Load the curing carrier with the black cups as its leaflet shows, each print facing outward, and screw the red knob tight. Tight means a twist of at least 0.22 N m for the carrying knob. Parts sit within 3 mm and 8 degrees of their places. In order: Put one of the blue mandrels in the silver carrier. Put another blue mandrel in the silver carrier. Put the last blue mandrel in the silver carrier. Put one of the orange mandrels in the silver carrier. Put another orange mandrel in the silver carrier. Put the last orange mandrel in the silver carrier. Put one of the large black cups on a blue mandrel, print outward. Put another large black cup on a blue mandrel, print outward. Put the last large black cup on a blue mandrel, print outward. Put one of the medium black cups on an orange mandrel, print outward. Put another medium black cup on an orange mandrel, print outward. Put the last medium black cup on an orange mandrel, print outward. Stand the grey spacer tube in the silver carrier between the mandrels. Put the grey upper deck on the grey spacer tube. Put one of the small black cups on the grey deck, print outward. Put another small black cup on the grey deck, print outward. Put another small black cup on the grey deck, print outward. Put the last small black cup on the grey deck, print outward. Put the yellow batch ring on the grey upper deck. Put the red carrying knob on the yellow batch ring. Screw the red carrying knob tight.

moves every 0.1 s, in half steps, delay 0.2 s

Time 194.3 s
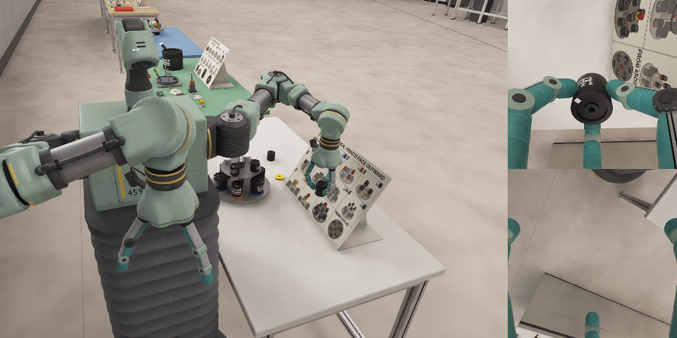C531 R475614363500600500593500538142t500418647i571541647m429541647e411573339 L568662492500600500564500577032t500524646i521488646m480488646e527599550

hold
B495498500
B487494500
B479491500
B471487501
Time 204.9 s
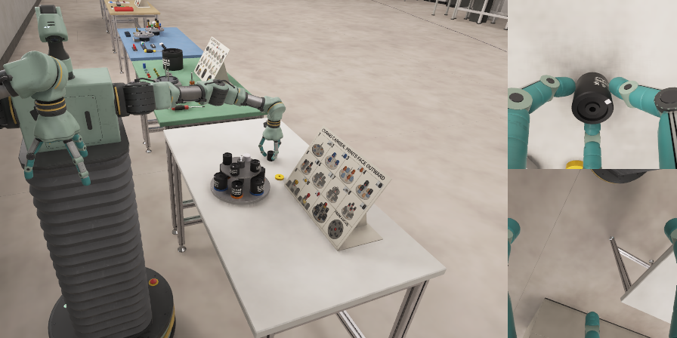C531 R395621440500600500592500539142t500418647i571541647m429541647e332580415 L537708628500600500565500576037t500527647i523486647m478487647e472628610

Lt500492497i490506496m510506495
Lt500486493i482511491m518511490
Lt500483492i479513489m521512488
L498486501
L497470499i480512489
L497454499
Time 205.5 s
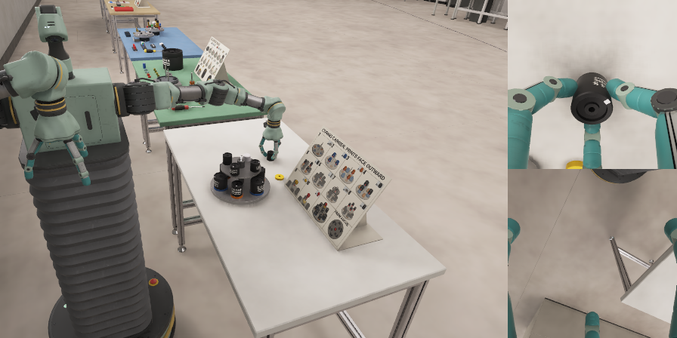C531 R396621440500600500592500539142t500418647i571541647m429541647e332580415 L537708628500600500565500576032t500524646i522487646m480488646e472628610

L496442501
L490434492
L481432477e472462527
L466432448500494500500e455458536
L451432422500490500500
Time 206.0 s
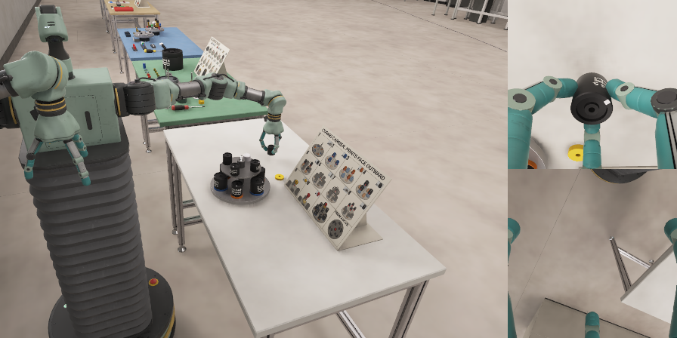C531 R395621440500600500592500539142t500418647i571541647m429541647e332580415 L537699628500600500565500576032t500524646i521488646m480488646e470621613

L435430399500484500500
L426430386498482501500
L422430377497478499500e452468526
L420432375497478499500e464474518
L423438378498478501500e480482509
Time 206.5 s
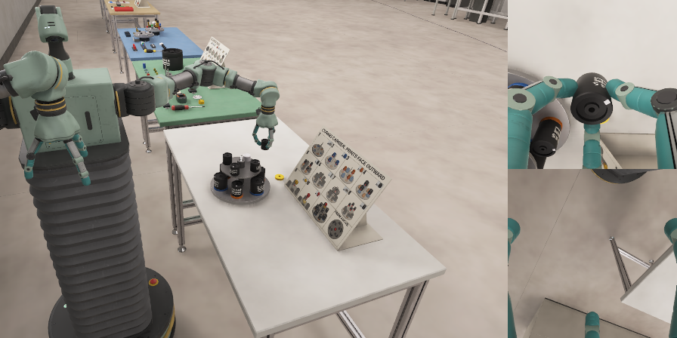C531 R395621440500600500592500539142t500418647i571541647m429541647e332580415 L526684611501600501558499581032t500524646i521488646m480488646e458611622

L427448385498482501500e492488503
L439468406498488501500e502496499
L458490432e508508497
L475504461
L487506482t500489495i485508493m514509493
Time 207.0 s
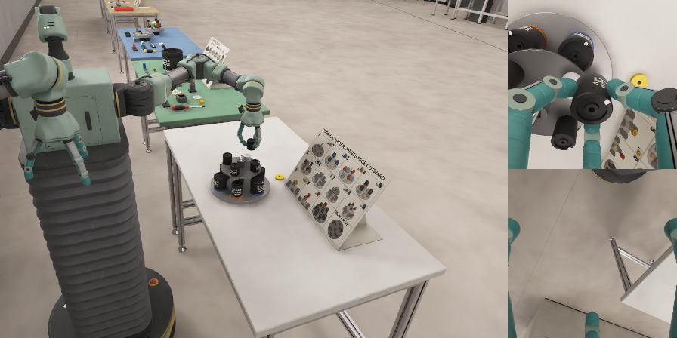C531 R395621440500600500592500539142t500418647i571541647m429541647e332580415 L511672585501600501546499589032t500524646i521488646m480488646e452606624

hold
L496498501498500501500
hold
hold
L498504501
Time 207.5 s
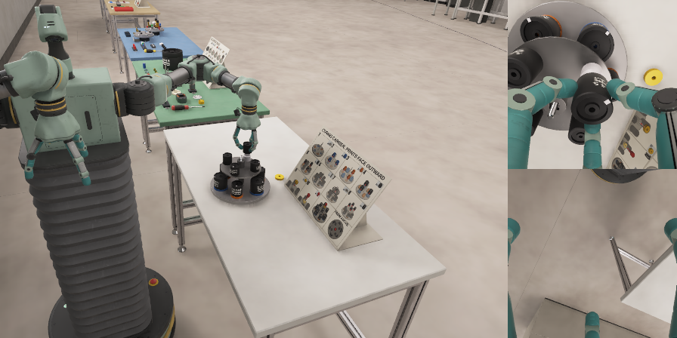C531 R396621440500600500592500539142t500418647i571541647m429541647e332580415 L508673579501600500545500589032t500524646i521487646m480489646e453608624

L499514503499502503500
L499518503
L498512504
L497514502
L496522501
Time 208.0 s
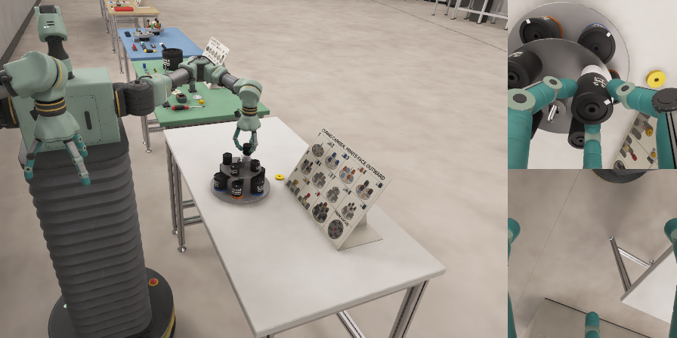C531 R395621440500600500592500539142t500418647i571541647m429541647e332580415 L508675580499600500546501589032t500524646i521487646m480489646e454609624

L496530501
L497532499t500489496i487508494m514508494
L498526501t500495498i493504497m507504497
Lt500501500i500500501m500500501
Lt500502500i501499500m499499500
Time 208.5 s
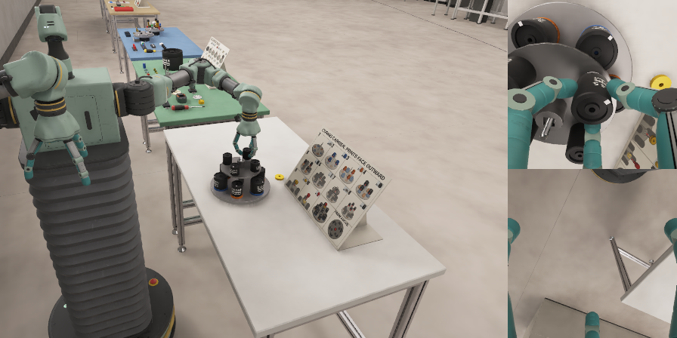C531 R395621440500600500592500539142t500418647i571541647m429541647e332580415 L508681580499600500546501589032t500524646i521487646m480489646e454611624

Lt500502500i502498500m498499500
Lt500503499i503498499m497498499
Lt500504500i504498500m495497500
hold
Lm497498500
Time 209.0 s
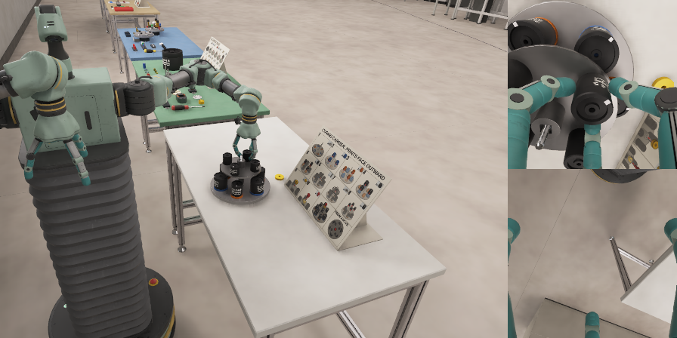C531 R395621440500600500592500539142t500418647i571541647m429541647e332580415 L508683580499600500546501589038t500527646i524486646m477487647e454612624

hold
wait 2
L496494501t500501500
L497480502t500504500i503498500m497498500
L498464501
L501446502
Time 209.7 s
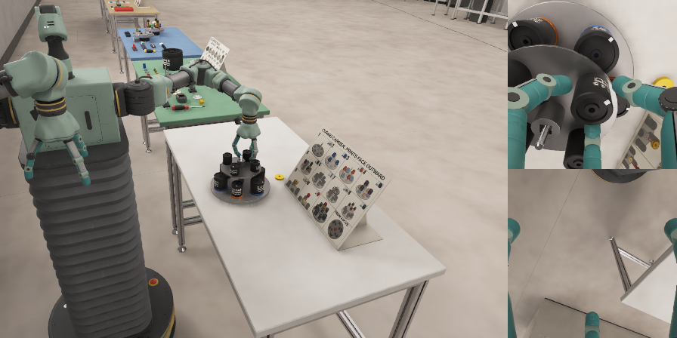C531 R395621440500600500592500539142t500418647i571541647m429541647e332580415 L508683580499600500546501589046t500531646i527484647m473485647e454612624

L508438502500504500500e507472495
L538448510501516497500e524474486
L575468516501530497500e547478472
L614500523501550497500e572486457
L630530526500568500500e588502444
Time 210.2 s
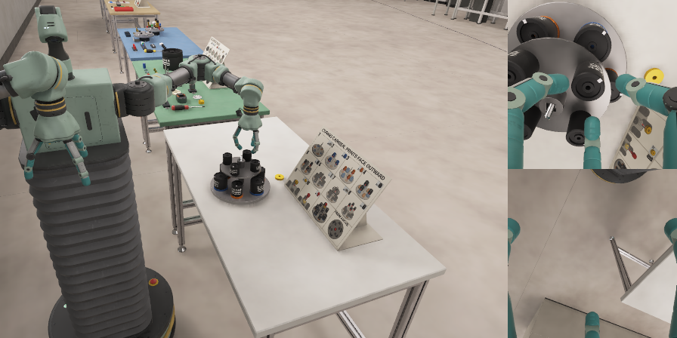C531 R395621440500600500592500539142t500418647i571541647m429541647e332580415 L510673580499600500549501587053t500534646i530483647m470483647e455607623

L628558526500576500500e592516436
L612576524502576499500e586534435
L583588518501566497500
L555590513501552497500
L528582509501534497500
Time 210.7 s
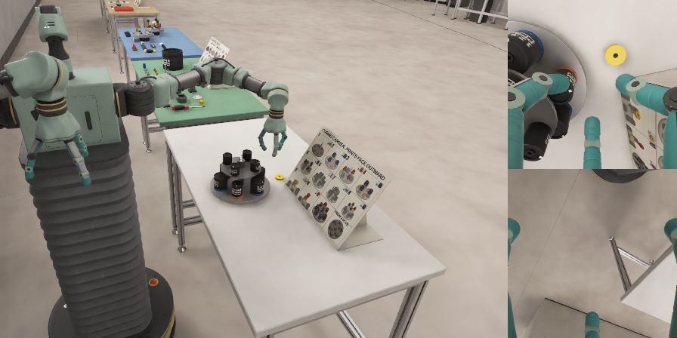C531 R396621440500600500592500539142t500418647i571541647m429541647e332580415 L537681585499600499583501555053t500534646i530483647m470483647e472608612

L511564505
L502536503501506497500
hold
hold
L496498501
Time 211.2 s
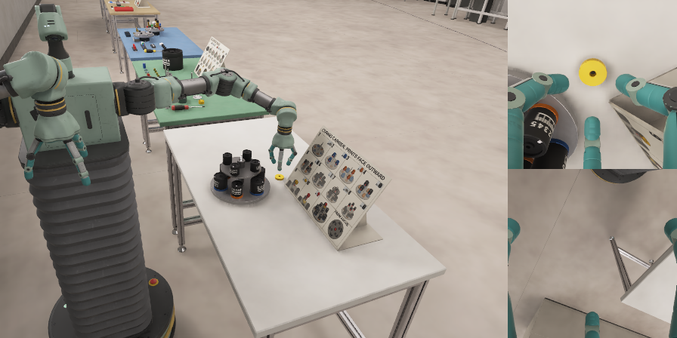C531 R395621440500600500592500539142t500418647i571541647m429541647e332580415 L544697587499600500595501533053t500534646i530483647m470483647e480615605

hold
L496500501
L497514502
L497532502
L498552501
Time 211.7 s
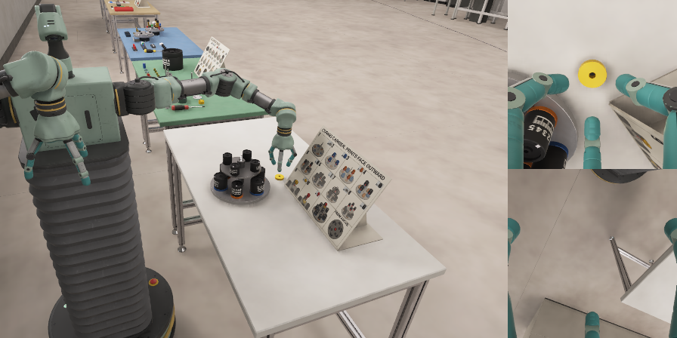C531 R395621440500600500592500539142t500418647i571541647m429541647e332580415 L544698587500600500595500532053t500534646i530483647m470483647e480615605

L497562499t500498500i498501500m502501500e509536484
L497554499t500496499i495504498m506503498
L496540501t500497500i497502500m503502500
Lt500496500i496502500m504502500
L497506502t500496501i497501501m502502501
